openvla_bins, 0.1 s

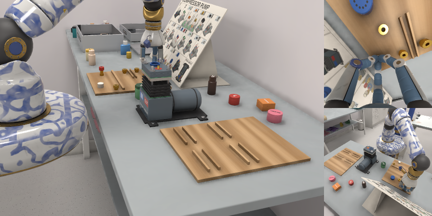R -36 -152 1297, -3 91 41, -74 -29 60, 0, tips 0 -7 147, 7 4 147, -8 4 147. Base. Camera 406, 3 -92 -40

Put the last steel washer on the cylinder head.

128 125 126 128 128 128 0 128 128 128 128 128 128 128 128 128 128 128 128
